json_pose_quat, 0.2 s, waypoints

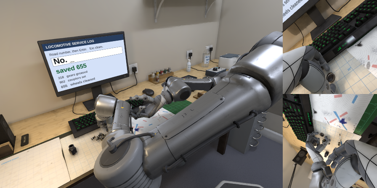R 500 391 174, 34 87 35, 7 35 -93, 39, tips 14 23 134, 25 78 135, 7 78 135, -11 44 72. L 608 484 9, -1 0 -100, -100 5 1, 22, tips 15 -24 122, 17 -77 123, 7 -47 80, -11 -43 71. Camera -21 658 505, 76 -48 -44, -56 -83 -8
{"right": {"position": [0.500, 0.391, 0.174], "rotation": [0.812, -0.556, 0.122, -0.124], "gripper": 0.039, "thumb": [0.014, 0.023, 0.134], "index": [0.025, 0.078, 0.135], "middle": [0.007, 0.078, 0.135], "ring": [-0.011, 0.044, 0.072]}, "left": {"position": [0.608, 0.484, 0.009], "rotation": [0.002, 0.690, -0.724, -0.002], "gripper": 0.022, "thumb": [0.015, -0.024, 0.122], "index": [0.017, -0.077, 0.123], "middle": [0.007, -0.047, 0.080], "ring": [-0.011, -0.043, 0.071]}}

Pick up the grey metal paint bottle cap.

{"right": {"rotation": [0.810, -0.561, 0.119, -0.124], "index": [0.026, 0.078, 0.136], "ring": [-0.011, 0.043, 0.071]}, "left": {"position": [0.608, 0.483, 0.006], "rotation": [0.001, 0.690, -0.724, -0.001], "gripper": 0.021, "middle": [0.007, -0.047, 0.079], "ring": [-0.010, -0.043, 0.070]}}
